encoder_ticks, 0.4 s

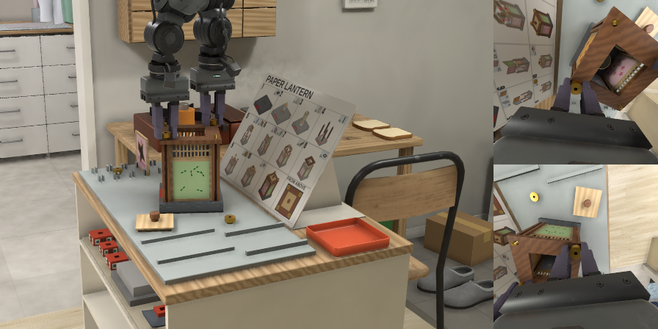R joints 70 7 -110 99 -71 -23 93, 308 6 957, -1 0 -100, -100 3 0, 22. L joints 86 11 -127 87 -52 -2 -105, 448 72 957, 0 0 -100, -100 3 0, 22. Torso joints 779. Base. Camera -182 -1397 1362, 42 85 -31, 90 -44 2
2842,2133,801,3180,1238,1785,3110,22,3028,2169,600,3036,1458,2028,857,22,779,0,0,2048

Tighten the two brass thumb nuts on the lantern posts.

2837,2134,801,3178,1240,1781,3637,0,3043,2153,568,3036,1485,2045,337,0,780,0,0,2048
